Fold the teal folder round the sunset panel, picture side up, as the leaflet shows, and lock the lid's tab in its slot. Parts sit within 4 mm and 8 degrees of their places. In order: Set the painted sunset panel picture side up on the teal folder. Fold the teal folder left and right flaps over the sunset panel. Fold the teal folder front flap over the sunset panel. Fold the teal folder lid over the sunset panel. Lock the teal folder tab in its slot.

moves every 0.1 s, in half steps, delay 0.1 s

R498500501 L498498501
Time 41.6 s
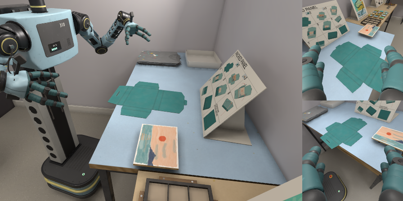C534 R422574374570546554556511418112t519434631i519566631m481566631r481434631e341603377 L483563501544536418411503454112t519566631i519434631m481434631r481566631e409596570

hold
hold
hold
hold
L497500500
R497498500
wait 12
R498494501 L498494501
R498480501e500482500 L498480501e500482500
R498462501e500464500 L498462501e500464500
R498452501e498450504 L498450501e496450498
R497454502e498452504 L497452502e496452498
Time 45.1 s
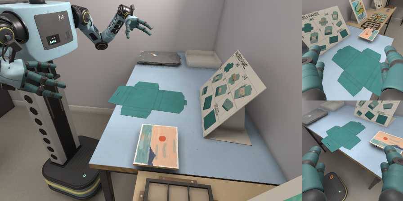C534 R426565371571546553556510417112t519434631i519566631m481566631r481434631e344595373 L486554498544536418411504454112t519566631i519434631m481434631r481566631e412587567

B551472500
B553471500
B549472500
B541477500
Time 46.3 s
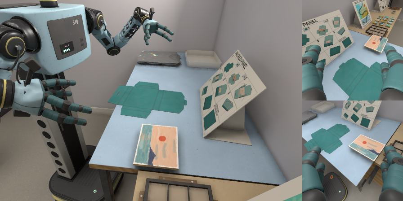C534 R451565344570546554556511418112t519434631i519566631m481566631r481434631e370595346 L512555471544536418411503454112t519566631i519434631m481434631r481566631e438587540

hold
hold
R514510502500504507500t500507500i500493500m500493500r500507500 L494514475502492509500t500493500i500507500m500507500r500493500
R533522501502510513500t500512500i500488500m500488500r500512500 L495530444503486518500t500488500i500512500m500512500r500488500
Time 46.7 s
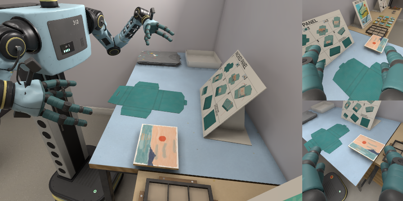C534 R451565343570546554555511418112t519434631i519566631m481566631r481434631e370595346 L512555471544536418411503454112t519566631i519434631m481434631r481566631e438587540

R550534497503514520500t500511500 L493546410505478526500t500488500i500512500m500512500r500488500
R562542496503520525500t500511499i500489499m500489499r500511499 L492554392504474532500t500489500i500511500m500511500r500489500e548472511
R569546496503522530500t500510500i500490500m500490500r500510500 L489560378505468536500t500493500i500507500m500507500r500493500e576472496
R576550498504524532500t500508501i500488501m500488501r500512501 L488566370504466539500t500492500i500513501m500513501r500487501e601486465
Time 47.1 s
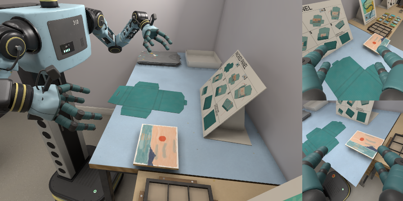C534 R459571343568553550548519414087t519449631i519552631m481552631r481448631e371593343 L511562457547545424418492444087t519551631i519448631m481448631r481552631e441584541

R580554498503526535500t500503500i500496500m500496500r500504500 L489572364507464542500t500497500i500503500m500503500r500497500e615510420
R585558497503526535500t500509500i500486500m500486500r500514500 L488576357506462545500e611532375
R586558496503528535500t500520498i500472497m500472497r500528497 L489576351506460545500t500487500i500517499m500517499r500483499e598544340
R588558497503528535500t500499499i500502499m500502499r500498499 L485574346506460545500t500499499i500501499m500501499r500499499e579540322
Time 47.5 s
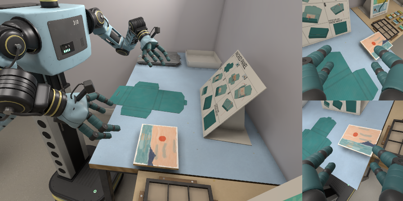C534 R473580343563565543532529410066t519458631i519540632m481540632r481460632e376588335 L511574436549559436434476428077t519546631i519453632m481453632r481547632e457585532

R586558496503528535500t500492500 L484572348508462544500t500492499i500512499m500512499r500488499e563524323
R585556497503526535500 L483570350508464544500t500506500i500493500m500493500r500507500e564494345
R580552498502526533500 L485568359508466541500i500494500m500494500r500506500e565466369
R576548498501524532500 L488564370506466538500e562450386
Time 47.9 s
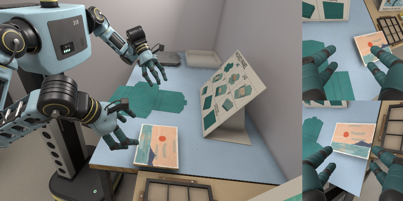C534 R486590342554576537513536407072t519455631i519544631m481544631r481456631e387583329 L509587412544573448458466416066t519542631i519460631m481460631r481540631e469590505

R570544500501522529500 L491560384506470535500e552444399
R563538501501520524500 L491552397504472532500e539448409
R551532502500516520500 L494544415503478528500e522460419
R541524502501514514500 L494534432501482522500
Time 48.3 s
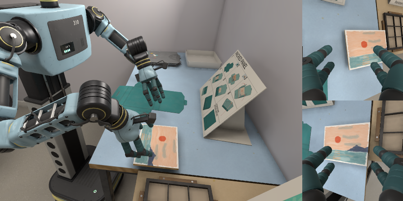C534 R497598341545584532496538407075t519454631i519545631m481545631r481455631e401582328 L508597393537583458480463409074t519545631i519455631m481455631r481545631e478582488

R527516503500508510500 L495522456501488514500
hold
hold
hold
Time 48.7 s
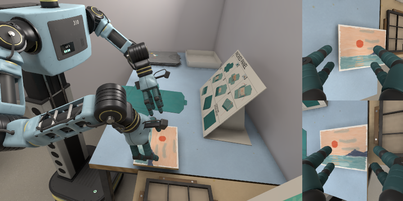C534 R502601341541586530490538408075t519454631i519545631m481545631r481455631e408581330 L507601386533586462489463408075t519545631i519455631m481455631r481545631e479579479

hold
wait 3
R498496504 L498498504
hold
hold
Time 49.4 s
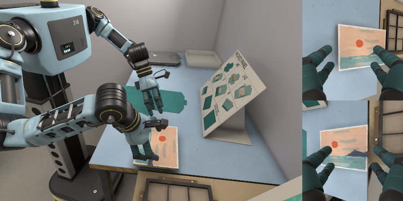C534 R502600341541586530490537408075t519454631i519545631m481545631r481455631e408581330 L507601386533586461489463408075t519545631i519455631m481455631r481545631e478579479

hold
hold
R504512502502496509500 L504510499499504508500
R511526502506492518500 L510524497497508520500
R520542503509488528500 L518540494497512530500
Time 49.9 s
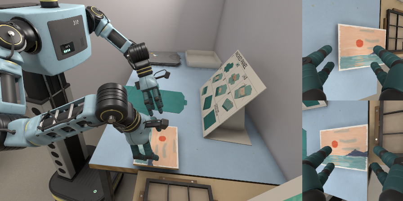C534 R502601341539587531490538408075t519454631i519545631m481545631r481455631e409581330 L507601386531587461489462408075t519545631i519455631m481455631r481545631e479579479

R522550503511486534500 L523548490496514535500
R522552503509484536500 L523552490497514537500
R519552506508484534500 L518552491496514535500
R512550506506486528500 L511550492497512530500
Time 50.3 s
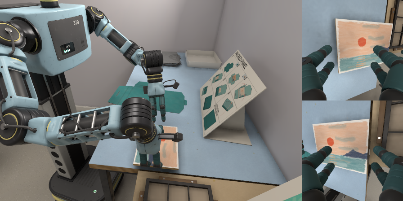C534 R506609341520590539490542410075t519454631i519545631m481545631r481455631e419578333 L510609384511590459490460409075t519545631i519454631m481455631r481545631e478578477

R507548510503490520500 L506548495498510521500
R502542509501494514500 L501544494501506514500
R500536510500496510500 L499538496500504510500
R501524514 L497526492
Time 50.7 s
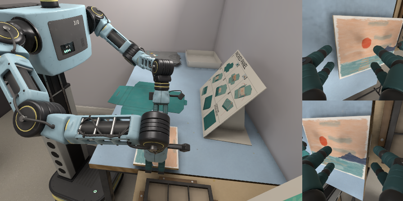C534 R507617342507590542490543410075t519454631i519545631m481545631r481455631e428575337 L511617382497591458490458410075t519545631i519454631m481455631r481545631e478578473

R499512518 L496512488
R500504520 L496504485
R500500520 L498498487
L497498490
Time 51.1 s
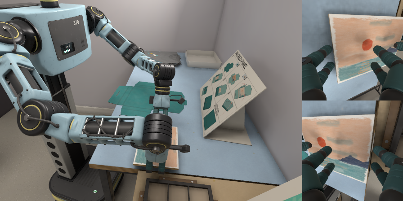C534 R507620344505591542490542410075t519454631i519545631m481545631r481455631e430575339 L511620380495591458490458410075t519545631i519454631m481455631r481545631e477577471

hold
L497498500500500500500
Ri500499501m500499501 Lm500502500
R498498504 Li500502500
Li500503500m500503500
hold
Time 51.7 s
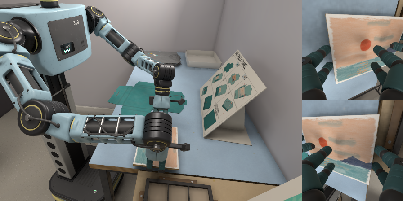C534 R507620345505591542490542410077t519454631i519547631m481547631r481455631e430575339 L511620379495591458490458410077t519545631i519453631m481453631r481545631e477576469

Ri500497500m500497500
R498496504 L500496503i500503500m500504500
R498490504 L498492501
R498484504i500497500m500497500 L498484501i500504500
R498478504m500496500 L498478501
R497468510i500496501 L498468507m500504500
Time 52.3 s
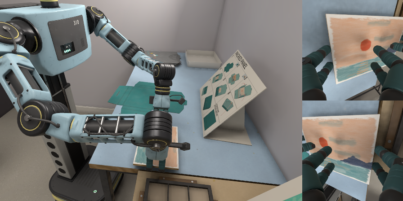C534 R507619345505591542490542410077t519454631i519547631m481547631r481455631e430575339 L511618379495591458490458410076t519545631i519453631m481453631r481545631e477576469

R496456518 L495456516
R492444533 L494444532
R488438551i500495500m500495501 L490436547500502500500e510504537
R484444569500502500500 L488444564m500504501
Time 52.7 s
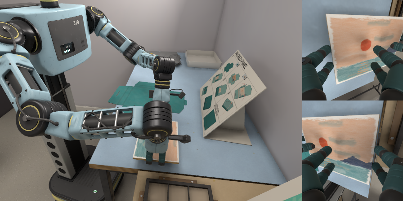C534 R507612348505591542490542410076t519454631i519547632m481547631r481455631e429575338 L511612381496591458490458410075t519545631i519454631m481454631r481545631e478575471

R481460582e491510502 L484460576500504500500i500504501
R478476598e488512501 L482478593m500505501
R474490616503502500500m500495500 L478490611498504501500
R470496637503504500500i500495500 L475498633498506501500i500505500
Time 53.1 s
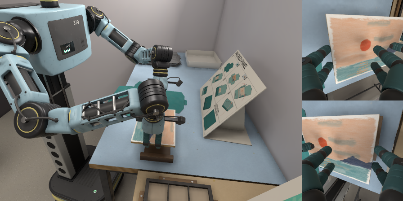C534 R504606360506591541489541410076t519454631i519546631m481547631r481455631e427577338 L509606394496591458489458410076t519545631i519453631m481453631r481545631e480578481

R466498655 L471500651m500506500e475528631
R464498669503504500500 L468500665501506502500e466522642
R461498679503504500500 L466498675501506502500i500505500e455510651
R459498683503506500500 L464500676501508502500m500506500e446496655
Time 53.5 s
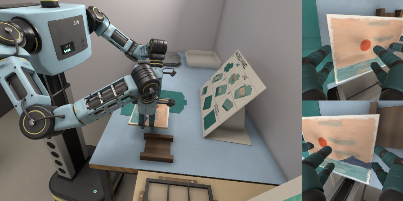C534 R499606384506591541487541410076t519454631i519546631m481546631r481455631e426582342 L505606417495590457487457411075t519545631i519454631m481453631r481545631e476583502

R459498680 L464500676i500505500m500506500e436478655
R460498674503504500500i500495500m500494500 L465500668501508502500e431462648
R463498662503504500500i500494500 L467498657e428448638
R467498644502504499500 L470498637501506502500e431438618
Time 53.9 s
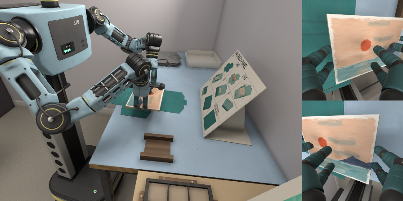C534 R493606411507591541484541410076t519454631i519546631m481546631r481455631e428587353 L500606445494590457484457411075t519545631i519454631m481454631r481545631e466581527

R472500623502504499500 L474500616
R475510601 L477512597503506500500
R480528584 L481530579m500507501
R484544569503502500500 L483544565i500505501
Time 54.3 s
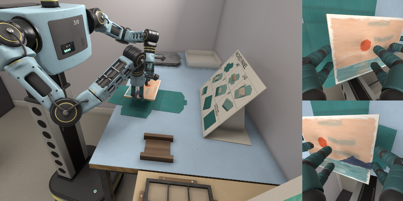C534 R489607431508591541482541411075t519454631i519546631m481546631r481455631e431590363 L496607464492590458482457411075t519545631i519454631m481454631r481545631e455571545

R486552555e485522536 L487552552501502502500
R490546540502502499500 L489544536
R492530523 L493528520
L493512508i500506500
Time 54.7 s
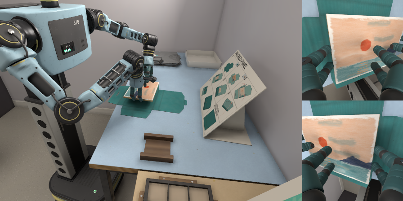C534 R488614439508591541481542411075t519454631i519546631m481546631r481455631e430592369 L495614472491591459482458411076t519545631i519454631m481454631r481545631e449564552

Ri500494501 Lm500508500
hold
hold
R500512500 L495512496
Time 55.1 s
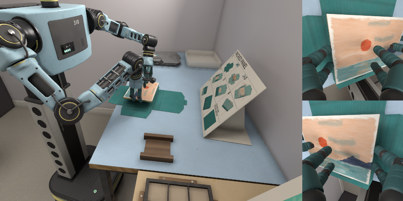C534 R487615440508591541481542411076t519454631i519546631m481546631r481455631e429593370 L495615473491591459482458411075t519545631i519454631m481454631r481545631e448563553

R499526498502498499500 L494526495
R499538498 L491538494500498500500
R497542500i500493500 L492542496
R497538500500498500500 L492536496
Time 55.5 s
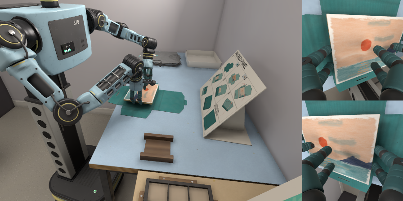C534 R487619440508591541482542411076t519454631i519546631m481546631r481455631e428594370 L494619473492591459482458411075t519545631i519454631m481454631r481545631e448565552

R497530500 L494528495
R499520498 L495518496
R499514498 L495514496
R498508497502500499500m500493500 L497508500
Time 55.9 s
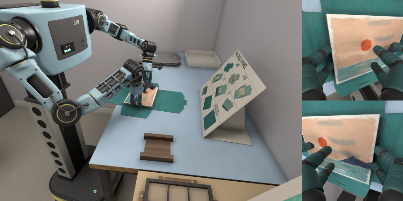C534 R487624440508591541482541411076t519454631i519546631m481546631r481455631e427595369 L494624473492591459482458411075t519545631i519454631m481454631r481545631e447567552

R498504494i500493500 L498502501
R497500492 L499498506m500506500
R497498490 L499496508
R495488484m500496501 L501488514i500503500
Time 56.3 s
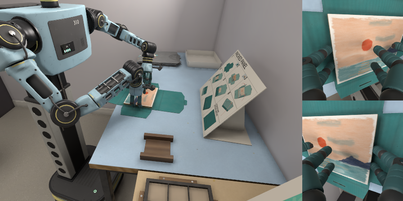C534 R487625439508591541482542411073t519454631i519543631m481543631r481455631e426595369 L494625474492591459482458411073t519545631i519456631m481456631r481545631e447567552

R493478478i500497501m500498501 L500478520499498498500m500503500e492476513
R489464471498502494500i500502500m500502500 L499464526501496494500i500498500m500499500e487456522
R485452469494506489500i500505500m500505500 L494452529500494487500i500496500m500495500e472452526
R478440467488510477500i500505500 L487438530501492474500e433480525
